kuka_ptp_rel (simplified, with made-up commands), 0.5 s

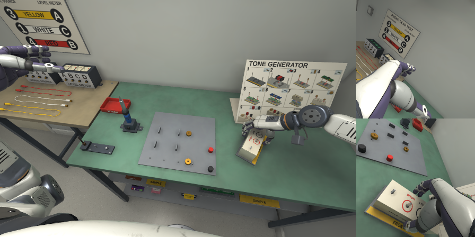R joints 75 65 -94 100 103 -42 -38, 520 -256 910, 0 0 -100, 46 89 0, 70, tips 15 4 125, 24 89 126, 6 89 126, -10 41 63, -21 39 57. L joints 17 33 46 140 53 -94 77, 443 400 1247, 76 -56 -33, -61 -79 -6, 96, tips 15 12 123, 21 -106 124, 4 -106 125, -13 -107 122, -28 -104 102. Torso joints 739. Base. Camera 126 12 1446, 64 10 -76, 15 -99 0

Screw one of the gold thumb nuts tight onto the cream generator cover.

R: PTP_REL {A1 3.80, A2 -1.40, A3 2.65, A4 2.16, A5 0.61, A6 -6.00, A7 2.04}
R: GRIP(69.2)
R: SET_ring({ring_x 0.1, ring_y -0.5, ring_z 2.2})
R: SET_little({little_x -0.4, little_y 0.0, little_z 1.2})
L: PTP_REL {A1 -0.02, A2 -0.03, A3 -0.07, A4 -0.16, A5 -0.07, A6 0.11, A7 -0.10}
